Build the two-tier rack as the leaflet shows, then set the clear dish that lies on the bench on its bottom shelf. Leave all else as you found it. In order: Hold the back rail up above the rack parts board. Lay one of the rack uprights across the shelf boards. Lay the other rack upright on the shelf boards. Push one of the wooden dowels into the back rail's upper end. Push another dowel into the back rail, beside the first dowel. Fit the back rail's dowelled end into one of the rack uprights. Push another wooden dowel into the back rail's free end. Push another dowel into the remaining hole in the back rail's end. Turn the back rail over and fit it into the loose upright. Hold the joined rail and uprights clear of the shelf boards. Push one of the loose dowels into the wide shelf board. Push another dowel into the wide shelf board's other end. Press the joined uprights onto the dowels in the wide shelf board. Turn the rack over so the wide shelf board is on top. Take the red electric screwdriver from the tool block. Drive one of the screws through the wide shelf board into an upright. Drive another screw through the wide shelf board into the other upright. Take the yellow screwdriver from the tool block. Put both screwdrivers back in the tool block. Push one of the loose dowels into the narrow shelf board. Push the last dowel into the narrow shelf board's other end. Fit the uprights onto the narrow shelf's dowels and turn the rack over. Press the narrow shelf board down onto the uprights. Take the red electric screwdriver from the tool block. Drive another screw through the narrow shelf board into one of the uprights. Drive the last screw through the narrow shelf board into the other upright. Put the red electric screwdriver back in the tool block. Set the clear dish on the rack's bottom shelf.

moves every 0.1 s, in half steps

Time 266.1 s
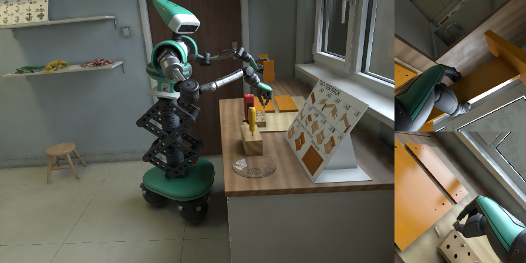C520 R588609648502600503598498519000t515539624i516559626m506544568r490541560l479540554e488574605 L621578778600499499499400500054t515488624i524419625m506419625r490457556l478458551e513566830

R537508550505498496500
R534508545e535510528
R530508540503500497500e530506525
R525506531
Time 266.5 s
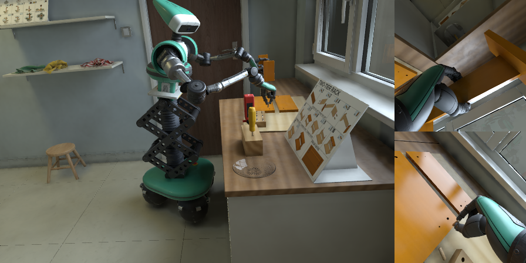C520 R596611658503600506598496520000t515539624i516559626m506544568r490541560l479540554e495577612 L621578777600500499500400500054t515488624i524419625m506419625r490457556l478458551e513566830

R520504525502500496500
R511502514
hold
hold
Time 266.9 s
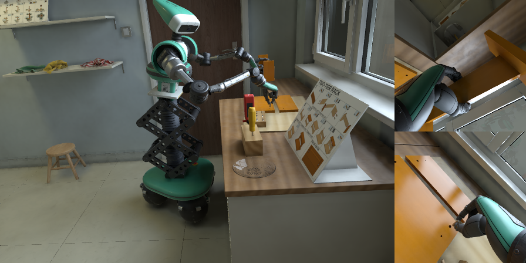C520 R599612661505600507598494520000t515539624i516559626m506544568r490541560l479540554e498578614 L621578778600499499499400500054t515488624i524419625m506419625r490457556l478458551e513566830

hold
R491502502506500498500
R485506504511500494500
R488510502
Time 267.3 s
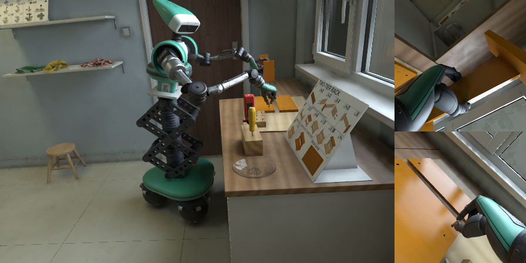C520 R597613662507599511598491520000t515539624i516559626m506544568r490541560l479540554e495579613 L621578778600499499499400500054t515488624i524419625m506419625r490457556l478458551e513566830

R496510498
R502508499
R503506500
R502506499
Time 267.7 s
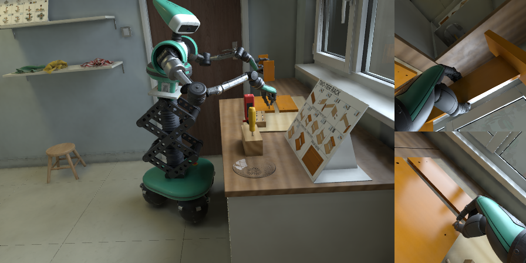C520 R597615662507599511598491520000t515539624i516559626m506544568r490541560l479540554e495579613 L621578778600500499500400500054t515488624i524419625m506419625r490457556l478458551e513566830

R502506499
R502506499t502504499
R500506500
R497506500
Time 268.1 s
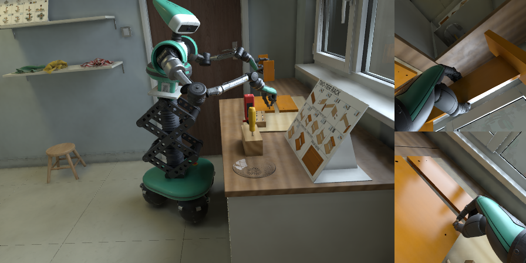C520 R598617662507599511598491520000t516541624i516557625m506544568r490541560l479540554e495580614 L621578778600499499499400500054t515488624i524419625m506419625r490457556l478458551e513566830

hold
Rt499502499
Rt499499501i500500501m500499506r500499506l500499505
Rt499501501i500498501
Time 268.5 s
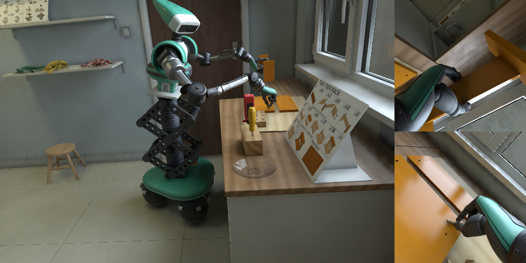C520 R598617662507599511598491520000t516542624i517556626m506543571r490540564l479539557e494580614 L621578778600499499499400500054t515488624i524419625m506419625r490457556l478458551e513566830

Ri500496501m500500505
Rt500501500
Rt500506498i501493498m500500499r500500499
Rt500509497i501491497m500500497r500500497l501500497
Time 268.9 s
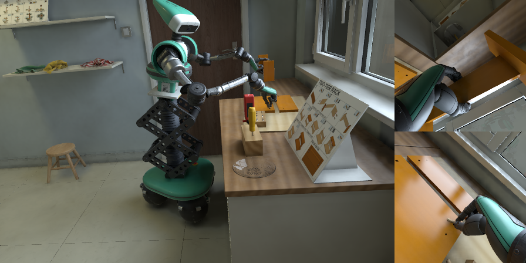C520 R598617662507599511598491520000t515542625i517553626m506543573r490540566l479539559e494580614 L621578778600499499499400500054t515488624i524419625m506419625r490457556l478458551e513566830

Rt500506498i501495498m500500497
R500490500504500502500m500500497r500500497
R500478497514498504500m500500497r500500497l500501498
R502474496523496510500r500501498
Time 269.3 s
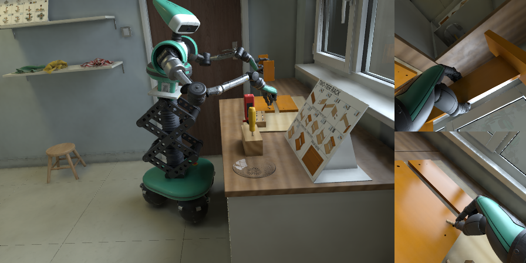C520 R598614662505598518598492520000t515543624i517554626m506544569r490540562l479540555e495579613 L621578778600499499499400500054t515488624i524419625m506419625r490457556l478458551e513566830

R503484495533494512500t500504498
R503492495540492514500t500503499i500497499 Lt503471494
R503498495544492516500t500496500i499503500m500500502r500500502l500500502
R503498495544492516500t500489500i499509500m500500505r500499503l500498503
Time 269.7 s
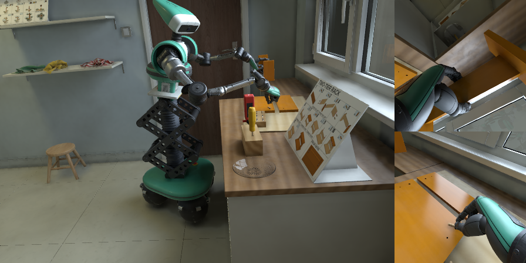C520 R598612662493589545597496524000t515541624i516555626m506543570r491541562l479540556e496580614 L621578778600500499500400500054t516488624i524419625m506419625r490457556l478458551e513566830

R503500495540492514500t500487500i499511500m500500502r500499503
R503500497536494512500i499508500m500500502l500499502
R503502497533494512500m500500502r500500502
R500504497528496513500l500501501
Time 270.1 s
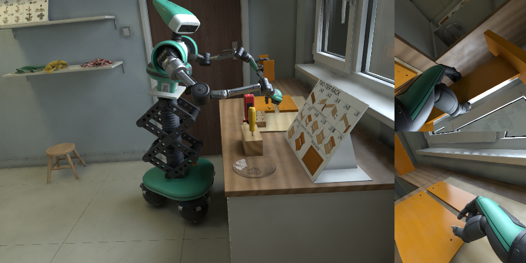C520 R599612662482573566596499528010t515529624i515565626m507543574r491540565l478538559e500581619 L621578778600500499500400500054t516488624i524419625m506419625r490457556l478458551e513566830

R502508499524496511500
R502514499518496506500
R502524499510498502500
R499522498504500502500
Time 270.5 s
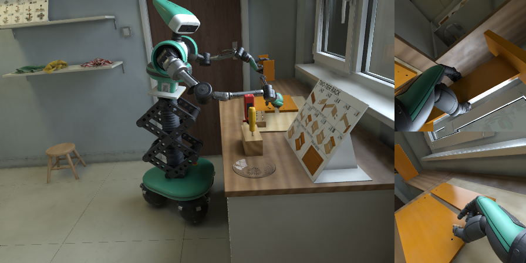C520 R599616662478564573596500530010t515529624i515565626m507543574r491540566l478539559e503582623 L621578778600500499500400500054t516488624i524419625m506419625r490457556l478458551e513566830

R497512500
hold
hold
hold
R498506501500504500500t500502500i500497500 Lt501471494i498517497m500516496
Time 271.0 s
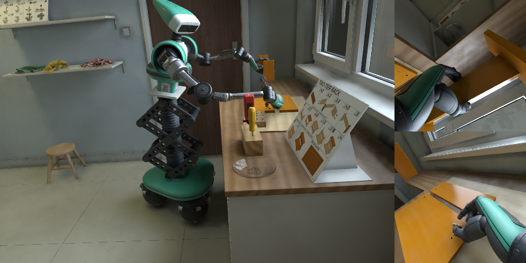C520 R599616662477564573596500529010t515529624i515565626m507543574r491540566l478539559e503582624 L621578778600499499499400500054t516488624i524419625m506419625r490457556l478458551e513566830

R498512501499506498500t501509498i501491498m500500498r499501499l501500499
R497514500t500503499i500497499m499500500r499500500l501500500
R497512500500502500500t500499500i500502500m500500501l500500501
R498508501i499505501m500500501r500500501
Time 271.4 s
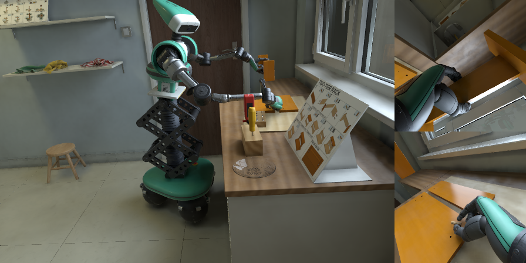C520 R598619662480565574596500527004t515533623i516560625m506543574r490540566l479539559e502584624 L621578778600499499499400500054t515488624i523419625m507419625r490457556l478458551e513566830

Rt500498501
R500498500
hold
hold
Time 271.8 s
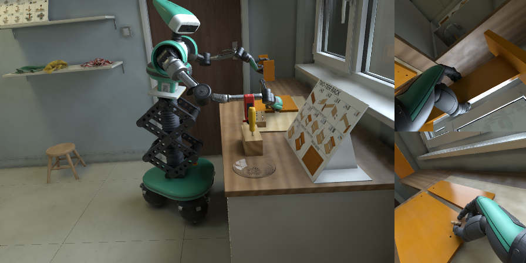C520 R599620662480564574596500526007t515531624i515563625m506544574r490540566l478539560e502584624 L621578778600499499499400500054t515488624i523419625m507419625r490457556l478458551e513566830

hold
R499500498
R499502498
Rt499503500i500498500
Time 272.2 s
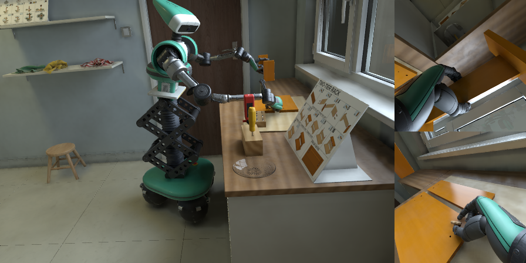C520 R599620662480564574596500526007t516531624i515563625m506544574r490540566l478539560e502584624 L621578778600499499499400500054t515488624i523419625m507419625r490457556l478458551e513566830

Rt499505500i500496500
R498502501
Rt499505500i501495500
Rt499505500i501495500
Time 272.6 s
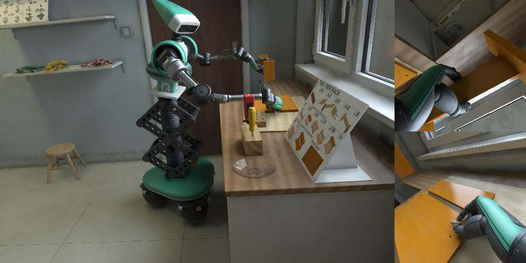C520 R598620662480564574596500526001t516535625i516559626m506543574r490540566l478539560e502584624 L621578778600499499499400500054t515488624i523419625m507419625r490457556l478458551e513566830

R500500500t499505500i501495500
Rt498505500i500495500
hold
Rt499505498i501495498m500500499r500500499l501500499
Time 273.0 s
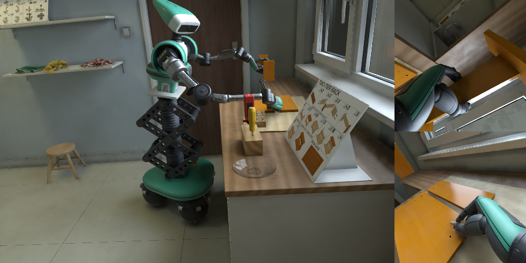C520 R599620662480564574596500526000t516539625i516555626m506543574r490540566l478539560e502584624 L621578778600499499499400500054t515488624i523419625m507419625r490457556l478458551e513566830

Rt500510496i502491496m500500497r500500497l501500497
Rt500512495i502489495
Rt500510496i501492497m500500497r500500497l501500497
Rt499505498i500496499m500500497r500500497
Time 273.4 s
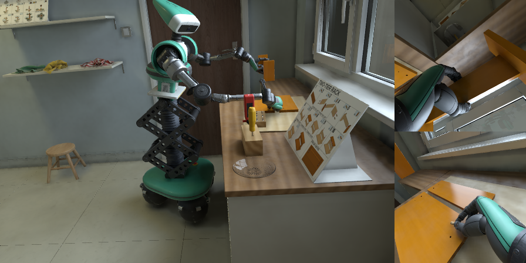C520 R599620662480564574596500526000t517542624i517551624m506544571r490540563l479539557e502584624 L621578778600499499499400500054t515488624i523419625m507419625r490457556l478458551e513566830

Rm500500497r500500497l500500498
Rm500500497r500501498
Rl500501499
Rr500501499l500501499
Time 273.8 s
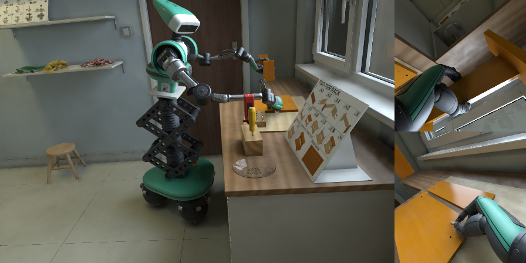C520 R599619662480564574596500526000t516541624i517552625m506544567r490541560l479540555e502584624 L621578778600499499499400500054t515488624i523419625m507419625r490457556l478458551e513566830

Rr500501499
R500498500
R499496498
R497492500
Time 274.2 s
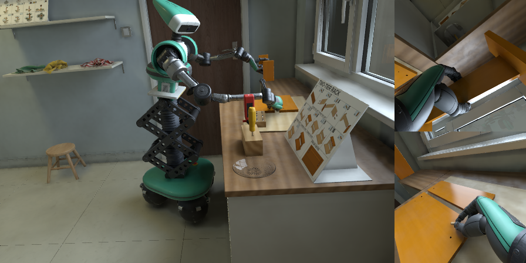C520 R599619662480564574596500526000t516541624i517552625m506544567r490541560l478540554e502584624 L621578778600500499499400500054t515488624i523419625m507419625r490457556l478458551e513566830

R497488500t500507498i501494498
R498484501t500508497i501493497m500501499
R499480498t500509497i501492497m500501498r500501498l500501499
R499482498t501510496i502491496m500501498l500501498
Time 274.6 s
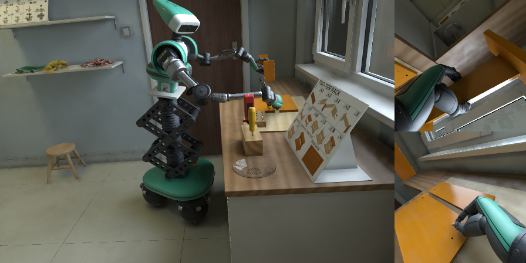C520 R598616662480564574596500526000t516542624i517552625m506544566r490542559l478541554e501583623 L621578778600499499499400500054t515488624i523419625m507419625r490457556l478458551e513566830

Ri502490496m500500498r500501498
Rt501510497m500500498r499501498l500500498
R500498500m500500498
Rt500504499i500497499m500501498r500501498l500501499 Lt500471494i499517498
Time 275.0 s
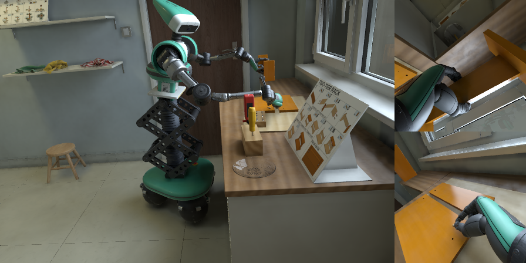C520 R598615662480564574596500526000t516542624i517552625m506545564r490543556l478541551e501583623 L621578778600499499499400500054t515488624i523419625m507419625r490457556l478458551e513566830

Rt500502499i500498499m500500501r500500501l501500501
Ri500498499
R498500501496502498500t500500499i500501500m500498503r500498502
R498502501490502498500t499494500i499506501m500499505r500498504l500500503
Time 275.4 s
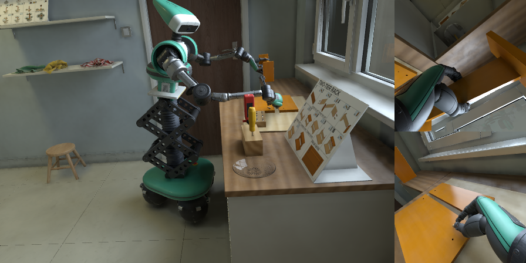C520 R599615662481565573597500526000t516541624i517553625m506544565r490542558l479541552e501583622 L621578778600499499499400500054t513488624i524419626m507419625r490457556l478458551e513566830

R497502500490500498500t500489501i499511501m500499507r500498507l500499503
R498500501490500498500t500489500i499510500m500500504l501498506 Lt503471494m499517496
R498498501493500498500t500493500m500500502r500500504l501498505
R498498501496500498500i499503500m500500502r500500502
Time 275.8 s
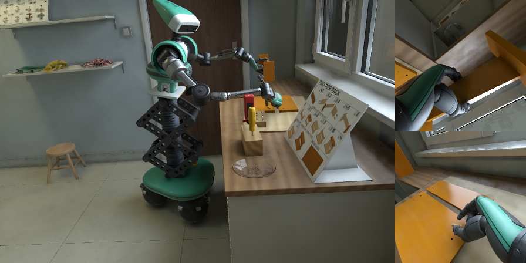C520 R598616662482570569597500526009t515530624i516564625m506544571r490540565l479539558e500583621 L621578778600499499499400500054t514488624i524419626m507419625r490457556l478458551e513566830

R499500498
Rm500500502r500500501
Rm500500502 Lt504471494
Rt500501500
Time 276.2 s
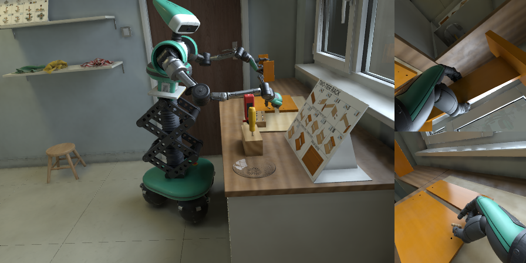C520 R598616662482571568597500526011t515529624i515565626m507543574r490540566l479539559e500583621 L621578778600499499499400500054t514488624i524419626m507419625r490457556l478458551e513566830

hold
R498504501
R497510503
R496512501501500502500
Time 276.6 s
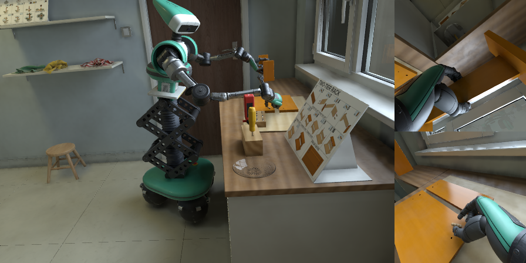C520 R598617662482571568597500526010t515529624i515565626m507543574r490540566l479539559e500583621 L621578778600499499499400500054t515488624i524419626m507419625r490457556l478458551e513566830

R497512500
R500510500
R500506500
R498504501
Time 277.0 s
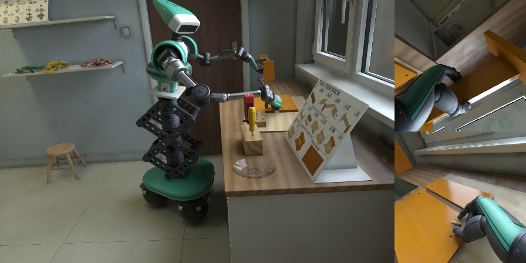C520 R598619662482570569597500526010t515529624i515565626m507543574r490540566l479539559e500584622 L621578778600499499499400500054t515488624i524419626m507419625r490457556l478458551e513566830

hold
hold
R499500498
hold
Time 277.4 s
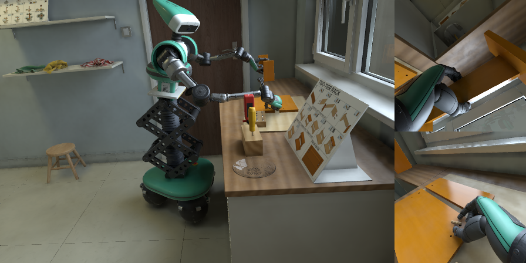C520 R598620662482570569597500526010t515529624i515565626m507543574r490540566l479539559e500584622 L621578778600499499499400500054t515488624i524419626m507419625r490457556l478458551e513566830

Ri500499500
hold
hold
hold
